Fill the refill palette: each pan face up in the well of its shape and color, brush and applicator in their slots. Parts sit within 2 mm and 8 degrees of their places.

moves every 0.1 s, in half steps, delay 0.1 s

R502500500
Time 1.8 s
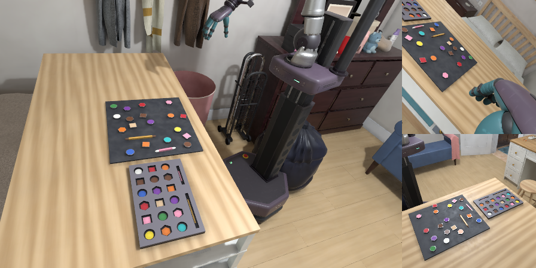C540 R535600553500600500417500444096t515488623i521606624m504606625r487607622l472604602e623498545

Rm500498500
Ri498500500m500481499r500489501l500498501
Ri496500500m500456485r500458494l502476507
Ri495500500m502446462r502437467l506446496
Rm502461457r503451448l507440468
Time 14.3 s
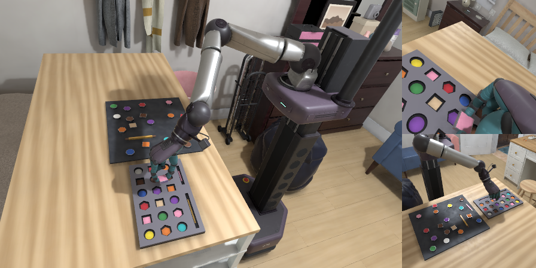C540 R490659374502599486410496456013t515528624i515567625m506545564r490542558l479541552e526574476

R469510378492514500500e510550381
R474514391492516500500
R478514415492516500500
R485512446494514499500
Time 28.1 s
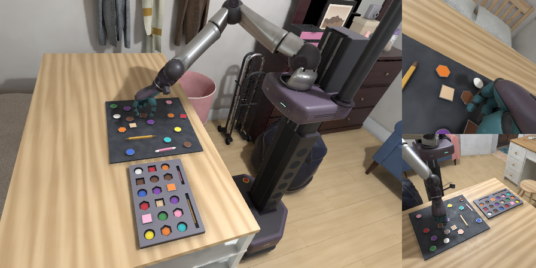C540 R461663464500600497400499491027t515518625i515576625m506543574r490540566l479539559e543563522

hold
R501500504
hold
hold
hold
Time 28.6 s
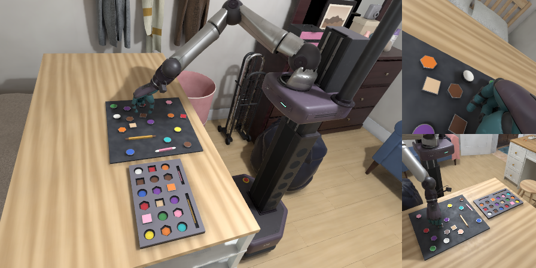C540 R458664472500600499400500494027t515518625i515576625m506543574r490540566l479539559e543563522

hold
R504498497
R503498495
hold
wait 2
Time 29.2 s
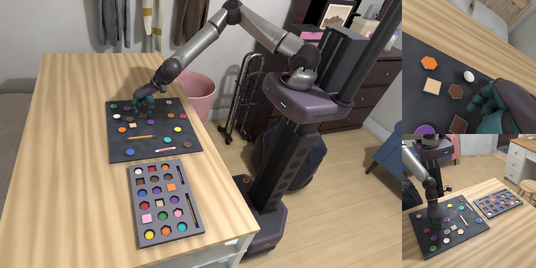C540 R458664471500600500400500494027t515518625i515576625m506543574r490540566l479539559e543563522

hold
R504514501t500506500i500495500
R504528501500502502500
R502530502t500506500i500495500
R502518500t500505500i500495500
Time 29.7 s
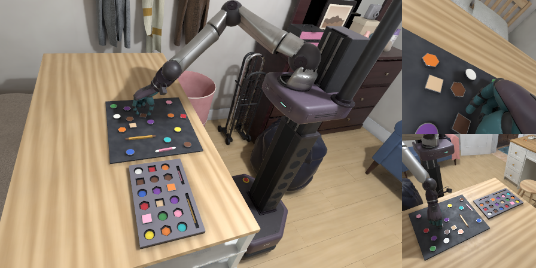C540 R458667471500600500400500495020t515523625i515572625m506543574r490540566l479539559e543565522

R502508500500500500500t500505500i500495500
Rt500505500i500495500
Rt500505500i500495500
Rt500503499i500497499
Rt500506498i501494498m500500497r500501498l500500498
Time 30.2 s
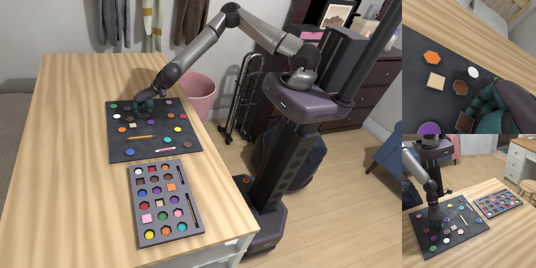C540 R458669471500600500400500495013t515527625i515567626m506543574r490540566l479539559e542566522

Rr500500497
Rt501507498i501494499m500500497r500500497l501500497
Rm500500497r500500497
R502490500t501508498i501493498m500500497r500500497l501501498
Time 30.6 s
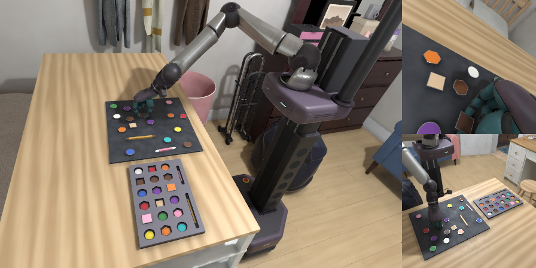C540 R458669471500600500400500495012t515528624i515567625m507543571r490540563l479539557e542566522

R502476500i500492498m500500497r500500497l500500498
R505466485500498500500m500500497r500501497l500500498
R510462459496494501500m500500497l500501498e501482494
R513464424494492501500e492488483
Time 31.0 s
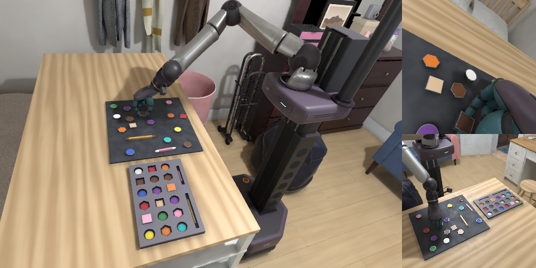C540 R459666470500600500400500494012t515528624i515567625m507543567r490541559l479540554e543564522

R518470396492490500500t500508499m500501498r500501499l500501499e481496469
R518476380492490500500e473502457
R521482371492490500500e469506449
R520486369492490502500e469510447
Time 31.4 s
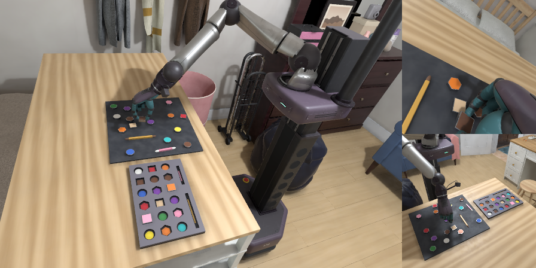C540 R461661453500600495401499489013t515528625i515567625m507544565r490542558l478541553e540563517

R522488369492492502500e468512441
R520492369492492502500e467518437
R521494371492490500500e468520435
R521496371492490500500e469522431
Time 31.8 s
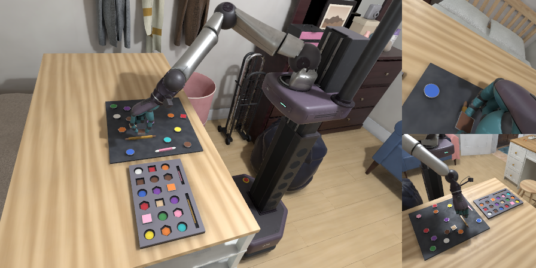C540 R464659430500600490401498484013t515528625i515567625m507544565r490542558l478541553e535564508

R521498371492490502500e471524428
R521502371492492502500e472530422
R520504369490490502500
R521508371490490502500
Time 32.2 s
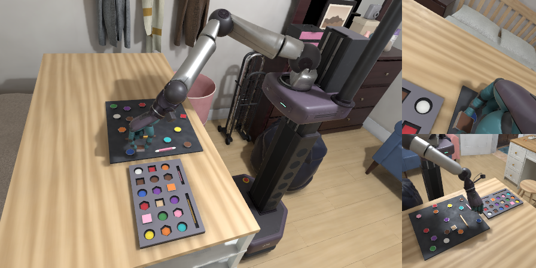C540 R467659410500599487402497478013t515528625i515567625m507544565r490542558l478541553e530568496

R521512371492490502500
R519514386492492502500e486538421
R516516409492492500500
R511514443492492500500
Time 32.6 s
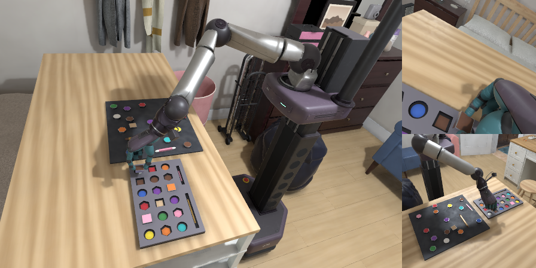C540 R470662385501598481404496473013t515528625i515567625m507544565r490542558l478541553e527573481

R507506472
hold
R502498500
hold
hold
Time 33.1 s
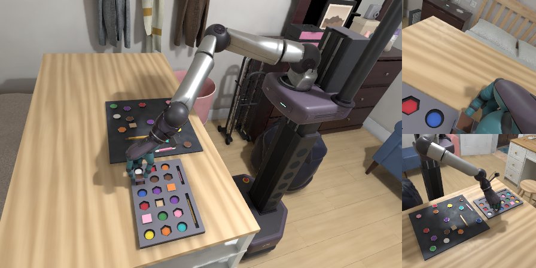C540 R471663380502598478405495470013t515528625i515567625m507544565r490542558l478541553e526577477

hold
hold
R501498504
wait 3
R503508504
R505516503
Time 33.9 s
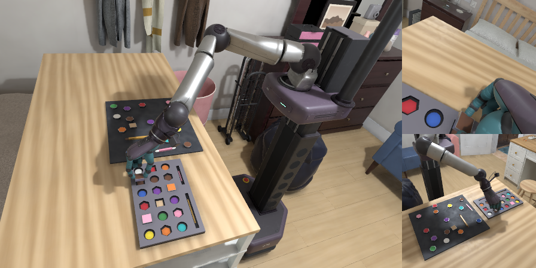C540 R471663380502598478405495470013t515528625i515567625m507544565r490542558l478541553e526577477

R505522503
R504520501
R503512504
R503506505
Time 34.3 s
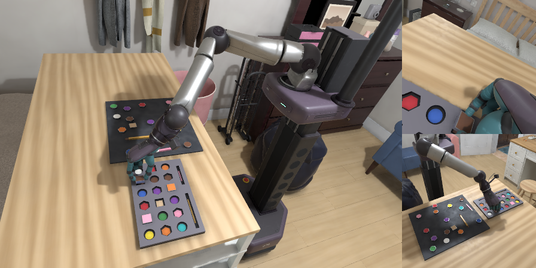C540 R472666380502598478405495470013t515528625i515567625m507544565r490542558l478541553e526579477

R504502507
R504500507
hold
hold
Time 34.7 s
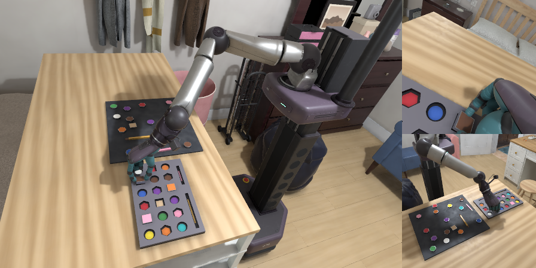C540 R472667381502598478405495470012t515528625i515567625m507544565r490542558l478541553e526579477

hold
Rt499506498i501494499
R502498502502500502500t500502500i501498500
Rt500499500i500501500
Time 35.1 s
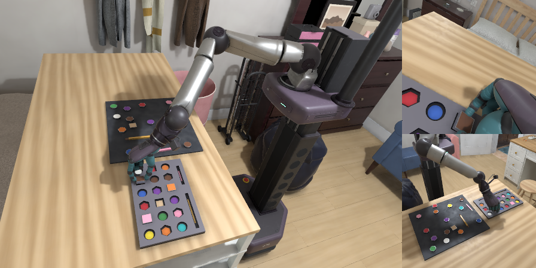C540 R472667381502598478405495470013t515528625i515567625m507544565r490542558l478541553e526579477

R502496502502500502500t501497500i500503500
R503488504t500495500i499505500
R504478507t500489500i500510500m500499504r500500502l500498502
R510472531502504500500t500492500i500506500m500500506l500499504e504478528
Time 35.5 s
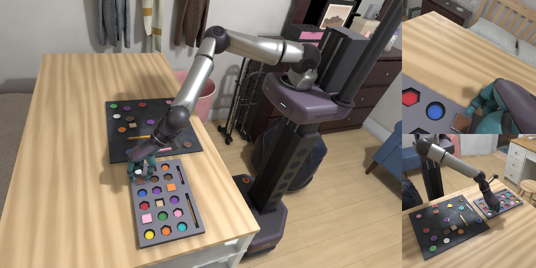C540 R472667381501598480405495470019t515524625i514572626m507544565r490542558l478541553e526578477

R520472557504506499500m500500506r500499506e506474548
R530476588506510499500i500499500m500500505l500500503e510468567
R537478609508510500500r500499505e517460582
R541484620508512500500m499500502r500500502l500500502e522460589
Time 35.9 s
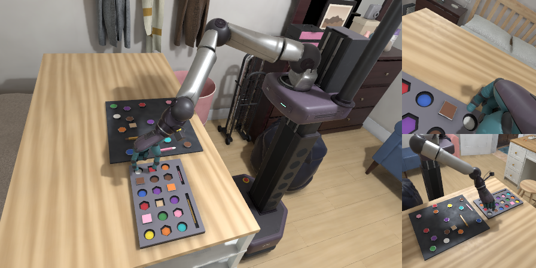C540 R475662392500598482404496474028t515517625i515576626m507544572r490541564l478540557e527574484

R541488622508510498500r500500501l501500501e527464590
R542492624506510499500m500500501r500500501l501500501
R542494624506510499500
R544496624508512498500l500499501e542466585
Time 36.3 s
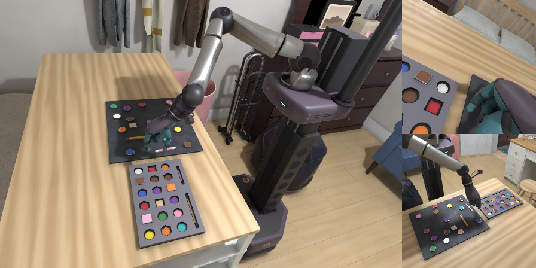C540 R482660413499599486402497480028t515517625i515576626m506544574r490540566l479540559e531567500

R541496622508512498500e545470581
R541498622508510498500e549474578
R542500624508510498500e555470581
R544502624508510498500e558474576
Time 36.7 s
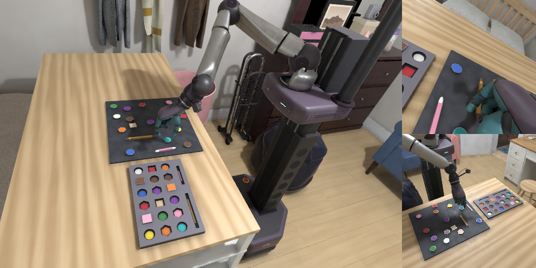C540 R489660434499600490401498486028t515517625i515576626m506544574r490540566l478539560e539562515

R543504622506512499500e562476573
R541506622506512499500e565476570
R541508622506512499500e566480564
R541512622508510498500e570484563
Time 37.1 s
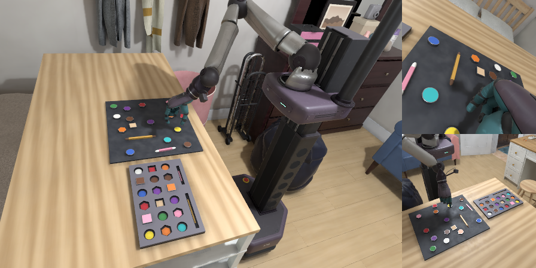C540 R496661456499600494400498493028t515517625i515576626m506544574r490540566l478539560e550558528

R542514616508510498500e569488557
R534516597508510498500e554494544
R527516572506510499500
R515510542504508499500
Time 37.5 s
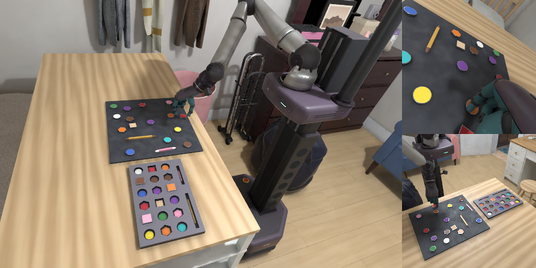C540 R502663475499600498400499499028t515517625i515576626m506544574r490540566l478539560e561556538

R510506518
hold
hold
hold
hold
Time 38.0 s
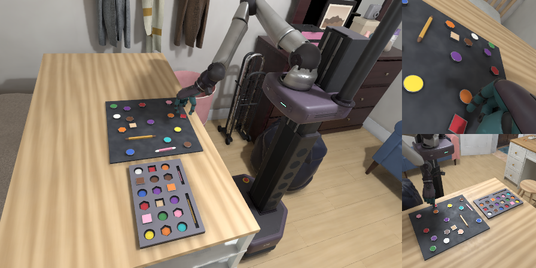C540 R504664479500600500400500502028t515517625i515576626m506544574r490540566l478539560e564556540

hold
R502498498
hold
hold
R502498498
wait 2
R502516500t500506500i500494500
R502528500
R502530498t500506500i500494500
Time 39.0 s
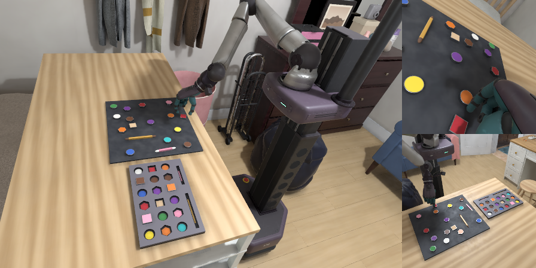C540 R503665478500600500400500502026t515518625i515575626m506544574r490540566l478539560e563556540

R502520498t500505500i500494500
Rt500505500i500494500
Rt500506500i501494500
Rt500503500i500498500
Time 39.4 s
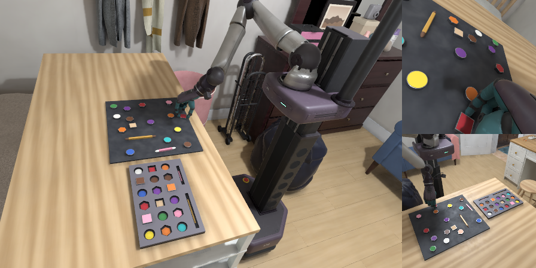C540 R503669478500600500400500502015t515525625i515567626m506544574r490540566l478539560e562560541

Rt500505498i501494498m500500499r500500499
Rt500506498i501492498m500500497r500500497l501501498
Rt500507498i501491498
Rm500500497r500500497l501500497
Rm500500497r500500497l500500498
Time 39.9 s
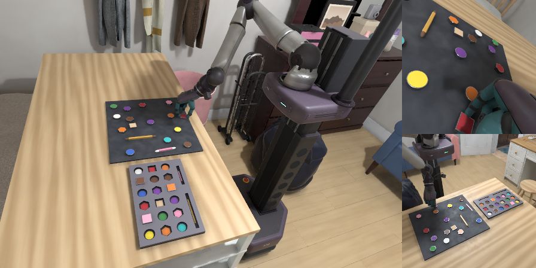C540 R503669478500600500400500502013t515527624i515566626m507544572r490540564l479539558e562560541

R502492500t501509498m500500497r500500497l500500498
R502478500i501491498m500500497r500500497l500500498e508482498
R499466486500498500500m500500497l500501498e502474491
R492462463496494501500m500500497r500501498l500501498
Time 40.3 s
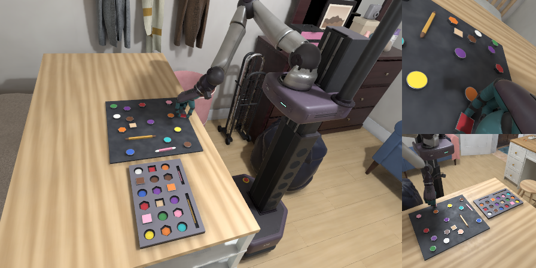C540 R503668478500600500400500502013t515527624i515565626m507544568r490540560l479540555e562559541

R482464432494490501500m500501498l500501498
R473470408492488502500r499501499e454492456
R469476390492488502500e443500448
R468482382492488500500r500501499e437512443
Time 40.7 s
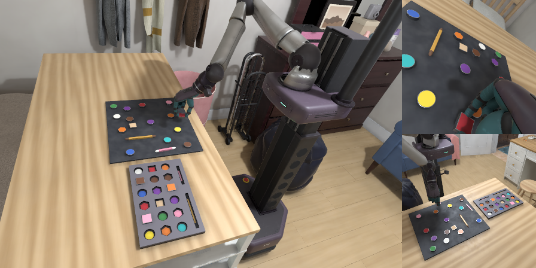C540 R501662469499600497400499497013t515527624i515565626m507545565r490541558l478541553e559556536

R470486382492488500500e437516439
R468488382492488502500e438520437
R468490382492488502500e442522434
R467494380492488502500e443526430
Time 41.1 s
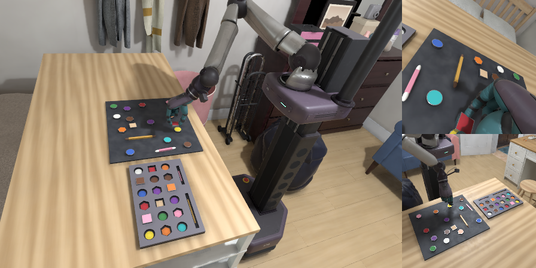C540 R495660448500600492400499490013t515527624i515565626m507545565r490542558l478541552e548558526

R467496380492488502500e446528427
R468500382492488502500e451528428
R468502382490488502500e454530426
R468504382490488502500e458532423
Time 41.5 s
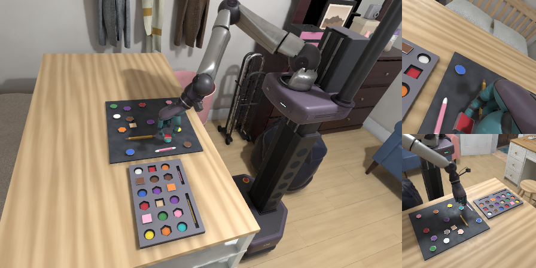C540 R489659430500599488401498484013t515527624i515565626m507545565r490542558l478541552e538562513

R468508382492488502500e459540419
R466512382492488502500
R471514396492488502500
R477516419490488502500
